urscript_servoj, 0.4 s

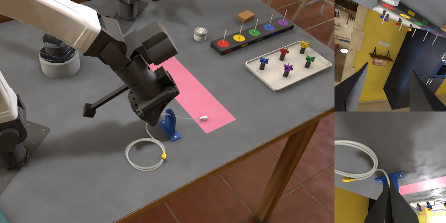R joints 36 -7 134 23 90 -3, 309 -124 836, 42 29 -86, -62 79 -3, 0. L joints -59 -65 166 14 17 -15, 267 333 933, 95 -27 -12, 25 96 -16, 75. Camera 498 -650 1460, -20 66 -72, 94 34 6
servoj([0.6280, -0.1262, 2.3380, 0.3979, 1.5793, -0.0455]) # right
rq_move(255) # right
servoj([-1.0219, -1.1381, 2.8996, 0.2438, 0.2998, -0.2544]) # left
rq_move(0) # left

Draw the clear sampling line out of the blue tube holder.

servoj([0.4913, -0.3295, 2.3457, 0.6185, 1.4931, -0.2661]) # right
